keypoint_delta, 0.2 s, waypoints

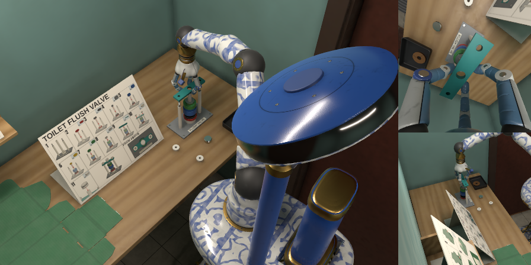R -40 1277 1249, 0 100 0, -73 0 68, 39, tips 0 -30 147, 22 14 146, -22 14 146. Base. Camera 1472, 0 78 63, 100 0 0

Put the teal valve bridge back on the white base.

R500501500489501510510501488t500508497i498495499m502495498
